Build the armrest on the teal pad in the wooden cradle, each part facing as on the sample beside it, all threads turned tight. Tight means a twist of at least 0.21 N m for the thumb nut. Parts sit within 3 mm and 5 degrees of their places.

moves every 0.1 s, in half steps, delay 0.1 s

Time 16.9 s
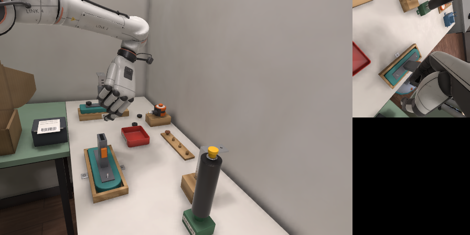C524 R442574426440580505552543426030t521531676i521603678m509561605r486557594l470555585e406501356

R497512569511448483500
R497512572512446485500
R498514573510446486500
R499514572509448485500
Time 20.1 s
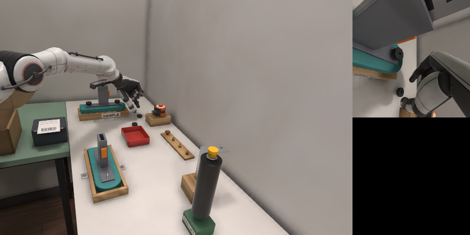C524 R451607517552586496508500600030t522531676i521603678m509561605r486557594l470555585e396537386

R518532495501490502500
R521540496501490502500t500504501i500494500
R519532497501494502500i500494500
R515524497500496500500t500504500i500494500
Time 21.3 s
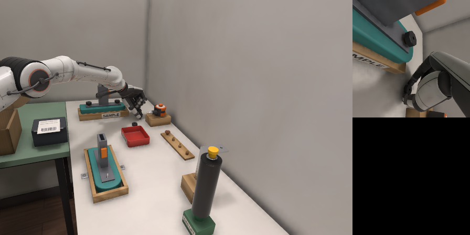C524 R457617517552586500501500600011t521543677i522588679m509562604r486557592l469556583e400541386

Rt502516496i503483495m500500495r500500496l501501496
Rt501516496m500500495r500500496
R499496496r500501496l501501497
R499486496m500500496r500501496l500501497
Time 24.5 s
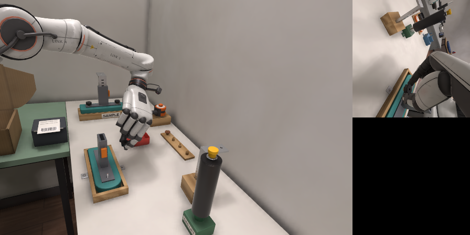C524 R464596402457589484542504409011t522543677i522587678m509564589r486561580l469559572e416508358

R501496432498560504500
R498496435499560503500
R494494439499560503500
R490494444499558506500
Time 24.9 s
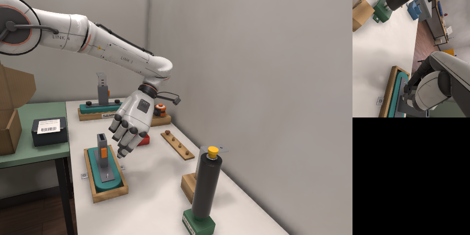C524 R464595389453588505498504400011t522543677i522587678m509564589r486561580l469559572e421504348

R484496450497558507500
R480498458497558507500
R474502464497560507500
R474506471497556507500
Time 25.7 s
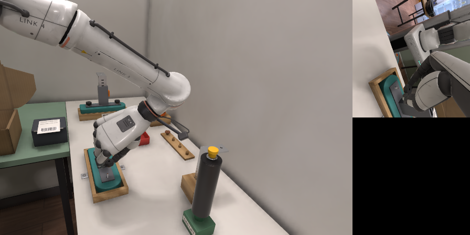C524 R457599378464586536430500429011t522543677i522587678m509564589r486561580l469559572e422496333

R499516498
R499504498500500500500t501514496i502486496
Rt500509498i501491498
Rt500508498i501492498
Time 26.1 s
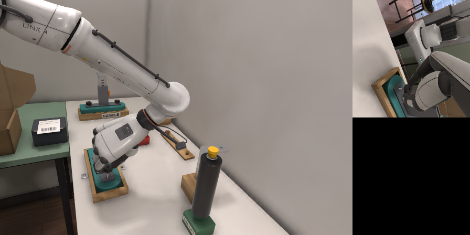C524 R456603378464586536429500429011t522543677i522587678m509564589r486561580l469559572e423497333

R499500498m500500501
R496506498l501500501
R494512499
R494510499
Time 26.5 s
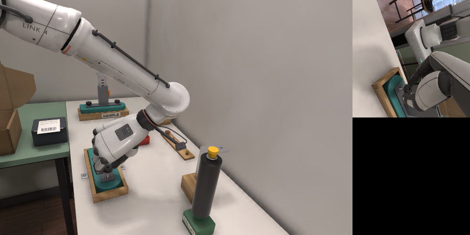C524 R456604378464586536429500429011t522543677i522588679m509564590r486561580l469559572e423497333

R497506499
R499506498r500499500
R499506498
R499504498
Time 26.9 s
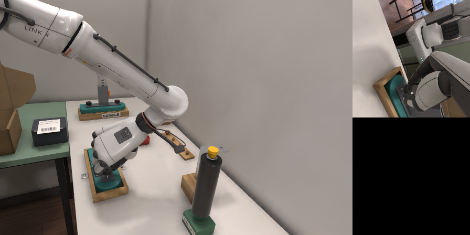C524 R456606378463586536429500429011t521543677i522588679m509564590r486561580l469559573e423498334

hold
hold
hold
Rt499492500i500499500m499500503l502500500
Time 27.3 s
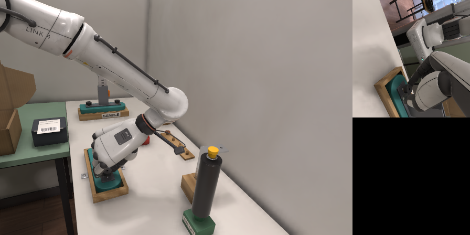C524 R456606378464586536429500429012t521543677i522588679m509564590r486560580l469559573e423498334

Rt500491500i500499500
Rt500491500i500501500m499500503
Rt499491500i500499500m499499503
Rt499496500i500499500
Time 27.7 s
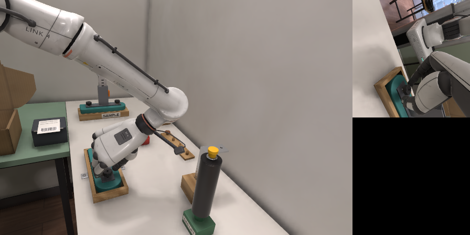C524 R456606378464586536429500429021t521534677i522589679m509563592r486560580l470559573e423498334

Rt499499500
R499498498m500499502
Rm500499502
Rt500501500m500499502
Rm500499502
Rm500499502
Rm500499502
R501498497m500499502
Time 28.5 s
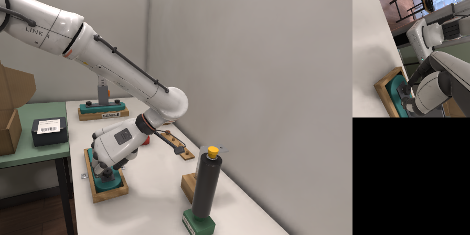C524 R456606378464586536429500429021t520532677i522589679m508560597r486560580l470559573e423498334

R517500493m500499502
R528502491m500499502
R503502512m500499502
R468500531m500499502
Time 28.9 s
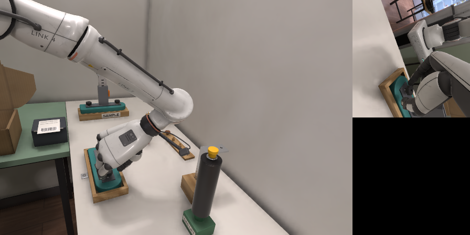C524 R459607378463586536429499429021t520532677i522592680m509558599r486560580l470559573e425499334

R448500512m500499502
R455500475m499499501
R492498451m499499501
R529496453m500499501
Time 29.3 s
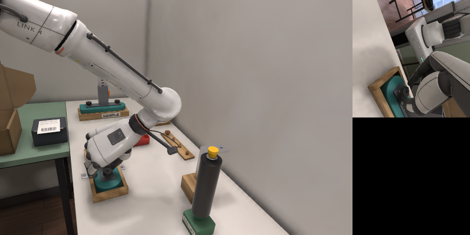C524 R452607375464586536429500429023t518528677i522589679m508557600r486560580l470559573e420495332

R548498485t503507499m500499502
R541500523t504513498m500499502
R505500547t502507499m500499502
R467500545t499500500m500499502
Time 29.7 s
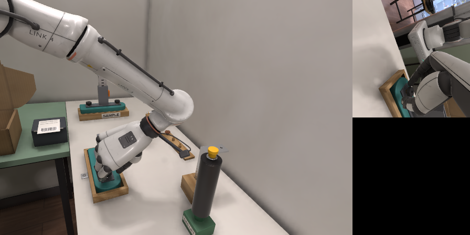C524 R459607378463586535430499429014t521537676i522591679m508555603r486560580l470559573e426499334

R447498513t499496501m500499502
R453498476i500498500
R493498452t500497500m500499502
R530498451t500499500
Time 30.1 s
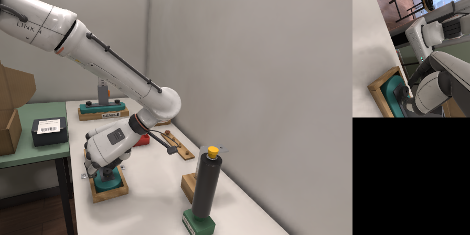C524 R452607375464586536429500429022t518528677i522591680m509554604r486560580l470559573e420495332

R550500484t503505499i500499499m500499502
R543498522t504511499
R505500547t502506499m499499502
R466500546t500501500
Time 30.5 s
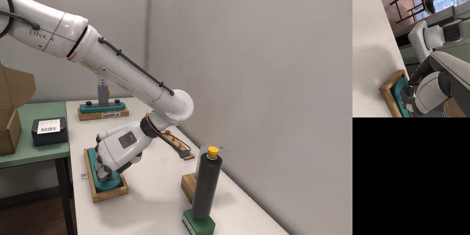C524 R459607378463586536429499429015t521536676i522591679m509552606r486560580l470559573e426500334

R447498513t499498501m500499502
R456498474t499497501m500499502
R493498449m500499502
R530498451m500499502
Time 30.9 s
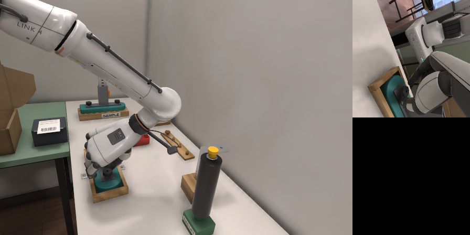C524 R452607376464586536429500429021t518528677i522591679m508551609r486560580l470559573e420495332

R548500483t502505499m500499502
R541498523t504511498m500499502
R505500547t502505499m500499502
R467500545t500501500m500499502
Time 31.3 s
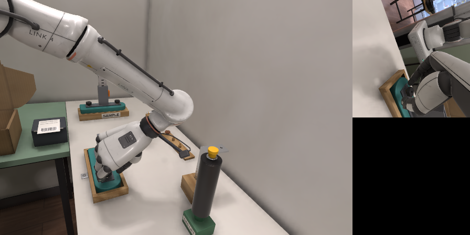C524 R459607378463586536429499429013t521536676i522591679m509549611r486560580l470559573e426499334

R448498512t499497501m500499502
R456498474m500499502
R492498451t499498500m499500503
R530498451
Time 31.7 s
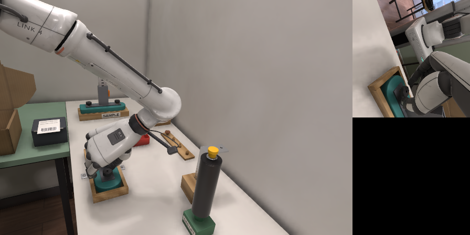C524 R452607375464586536429500429020t518528677i522591679m509548613r486560580l470559573e420495332

R550498484t503506499m500500503
R543498522t504512499
R506500546t502506499
R466502544t500501500m500500502
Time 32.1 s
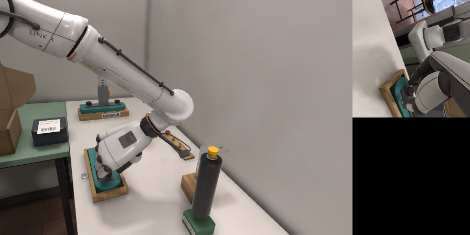C524 R459607378463586536429499429012t521536676i522592679m509547616r486560580l470559573e426500334

R448498512t499497500
R455498475
R493498449
R530498451t500499500
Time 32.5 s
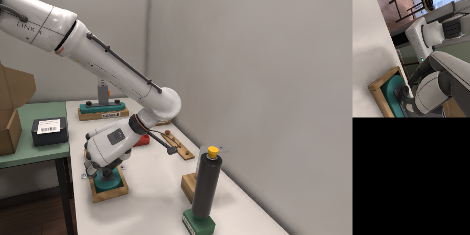C524 R452607375464586536429500429020t518528677i522591679m509547617r486560580l470559573e420495332

R548498485t503507500
R541498523t504510499
R506500546t502506500
R467500545t500501500
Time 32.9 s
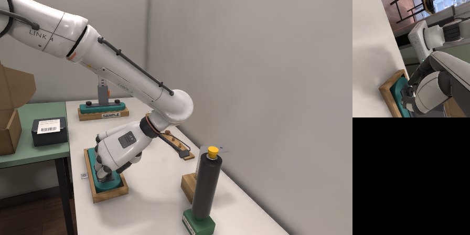C524 R459607378463586536429499429013t521535676i522592679m509547617r486560580l470559573e426500334

R448498512t499498500
R456498474
R493498449t499498500
R530498451
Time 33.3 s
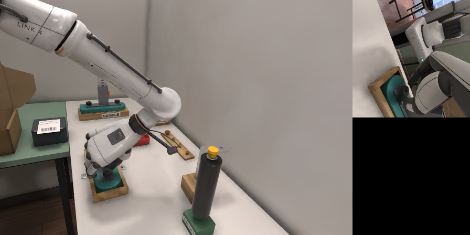C524 R452607375464586536429500429019t518528677i522591679m509547617r486560580l470559573e421495332

R548500485t502506500
R543500522t504511499
R506500546
R466500544t501500500
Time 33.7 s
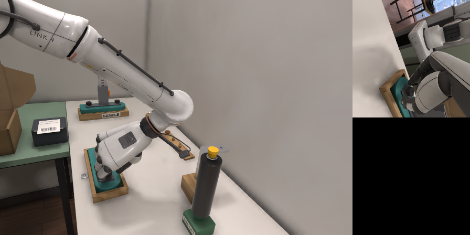C524 R459607378463586536429499429012t521536676i522592679m509547617r486560580l470559573e426500334

R448498512t499497500
R456498474
R493496449t499498500
R530496451
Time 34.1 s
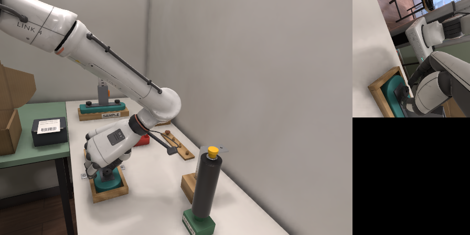C524 R452607375464586536429500429020t518528677i522591679m509547617r486560580l470559573e420495332

R548500485t503506499
R546500520t504512499
R528500525t502507499
Rt500501500
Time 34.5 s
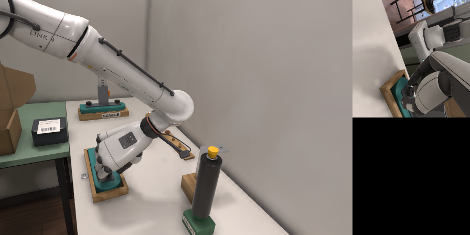C524 R461607376463586536429499429011t521536676i522591679m509547617r486560580l470559573e426500334

R500498500t499497500i500498500
hold
R497498502
R478498521t499499500i500497499
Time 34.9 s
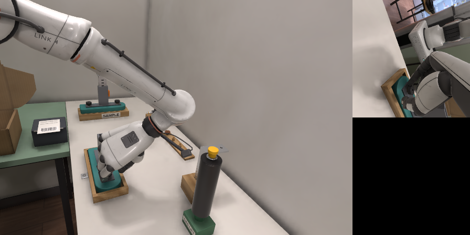C524 R460607376463586536429499429014t521534676i522591679m509547617r486560580l470559573e426500334

R456500536
R444500513
R455498475i500497500
R492496451
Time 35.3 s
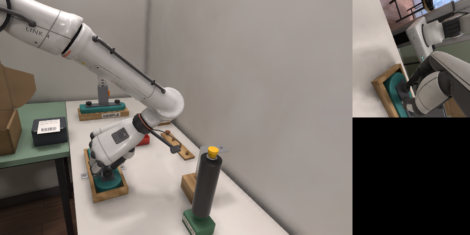C524 R451607378464586536429500429014t520533676i522589679m509547617r486560580l470559573e421496333

R531496453
R550500484t503505500
R545500521t505510500
R506500546t503507500
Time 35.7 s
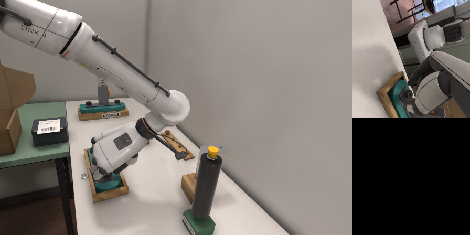C524 R459607375463586536429500429014t520533677i522590679m509547617r486560580l470559573e425499333

R466500544t500501500
R447498513t499498500i500497499
R456498474t498496500i500497499
R493498449
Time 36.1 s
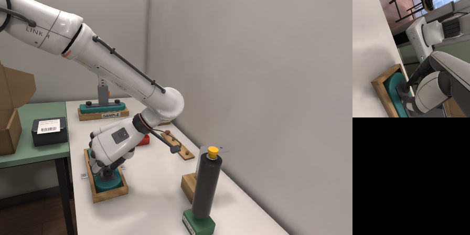C524 R451607378464586536429500429014t520533677i522589679m509547617r486560580l470559573e421496333

R530498451
R548500485t503505499
R543498522t505511498
R506500546t503507499
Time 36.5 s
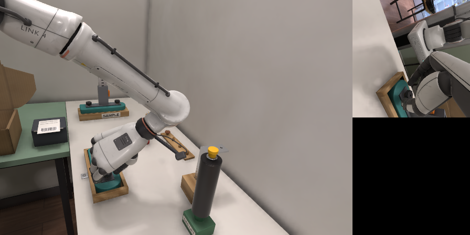C524 R459607375463586536429500429014t520533676i522590679m509547617r486560580l470559573e425499333

R467500545t500501500
R448498512t499498501
R455498475t498497501i500497500
R493498449t499498500
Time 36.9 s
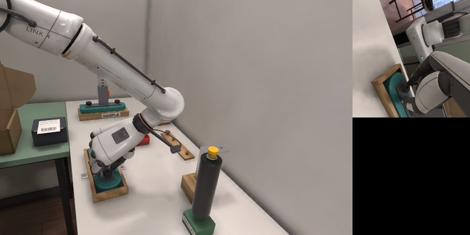C524 R451607378464586536429500429014t520533677i522591679m509547617r486560580l470559573e421496333

R530498451t500499500
R550500484t503504499
R543500522t505511499
R505500544t502506499
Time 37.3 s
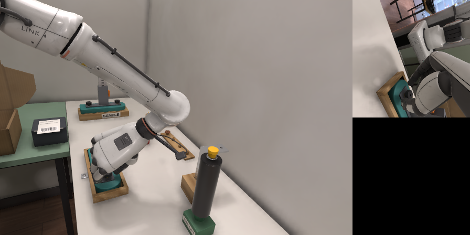C524 R459607375463586536429500429014t521533676i522590680m509547617r486560580l470559573e425499333

R466500544t500501500
R448498512t499498500
R456498474t499497500
R492498451
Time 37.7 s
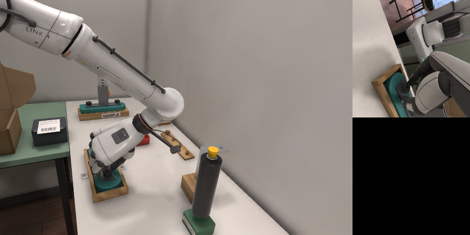C524 R451608378464586536429500429014t521533676i522591680m509547617r486560580l470559573e421496333

R530498451t499499501
R550498484t502506500
R543498522t503509500
R506500546t502506500
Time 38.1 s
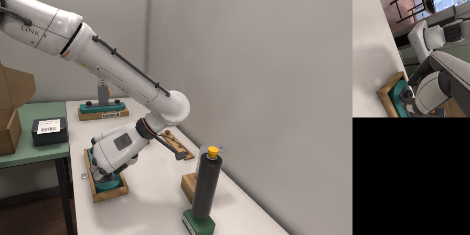C524 R459607375463586536429500429014t520533677i522590680m509547617r486560580l470559573e425499333

R467500545t500501500
R448498512t500498500
R456498474
R493498449
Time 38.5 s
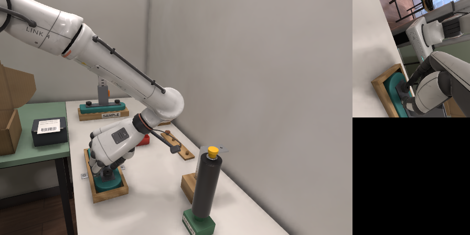C524 R451607378464586536429500429015t520533677i522591680m509547617r486560580l470559573e421496333

R530498451
R550500484t502505499
R543500522t504511499
R506500546t502507499
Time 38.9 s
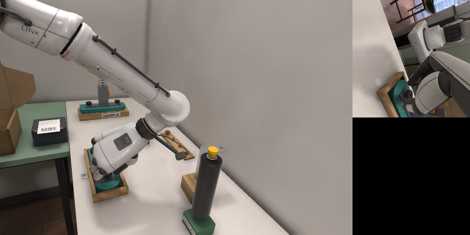C524 R459607375463586536429500429014t520533677i522590680m509547617r486560580l470559573e425499333

R466500544t500501500
R448498512t499497500
R456498474
R493498449
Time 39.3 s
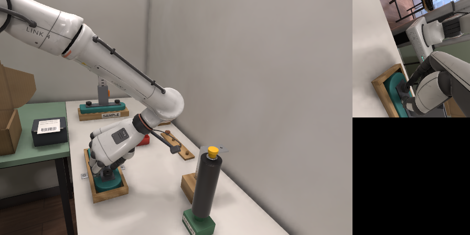C524 R451608378464586536429500429015t520533676i522591680m509547617r486560580l470559573e421496333

R530498451
R550498484t502506500
R543498522t504511499
R506500546t502507499
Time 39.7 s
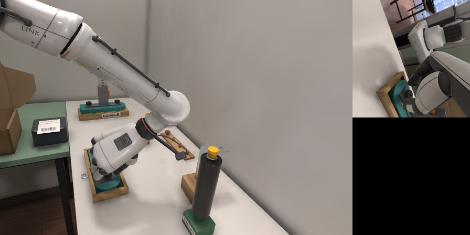C524 R459607375463586536429500429014t520534677i522590680m509547617r486560580l470559573e425499333

R466500544t500501500
R448498512t499497500
R456498474
R493498449
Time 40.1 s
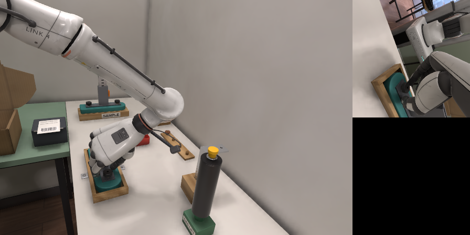C524 R451608378464586536429500429014t520533676i522591680m509547617r486560580l470559573e421496333

R530498451t500499500
R550500484t503505500
R547500517t504511500
R528500525t502508500
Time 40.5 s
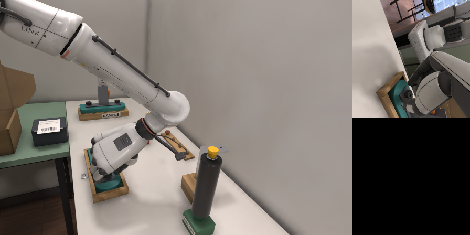C524 R459607375463586536429500429014t521533677i522590680m509547617r486560580l470559573e425499333

Rt500501500
Rt499497500
hold
R497498502i500498500
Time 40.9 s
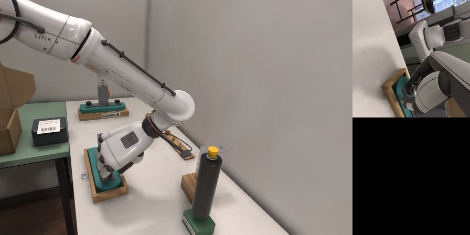C524 R460608376463586536429499429014t520534677i522591680m509547617r486560580l470559573e426500334

R478498521
R459500536
R447500513
R455498475i500497499
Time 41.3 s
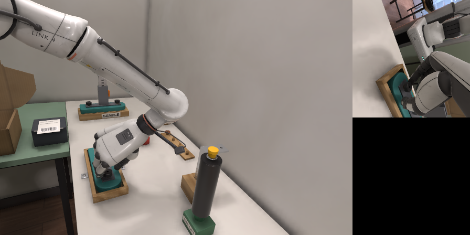C524 R453608380464586536429499429014t520533677i522590680m509547617r486560580l470559573e423498335

R492496451
R531496453
R550500484
R543500522t504510498
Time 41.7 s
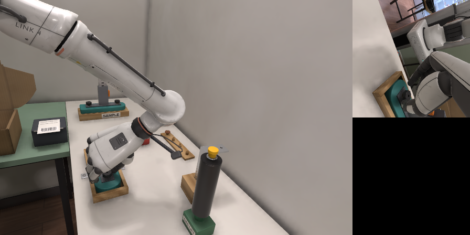C524 R457607373464586536429500429016t519531677i523590679m509547617r486560580l470559573e424497332

R506500546
R467500545t501501499
R448498512t499497501
R455498475
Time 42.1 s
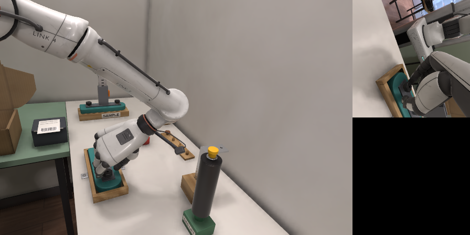C524 R453608380463586535429499429013t521535676i522591680m509547617r486560580l470559573e423498335

R493498449i500499500
R531498453
R550500484t503504499
R543498522t505510499
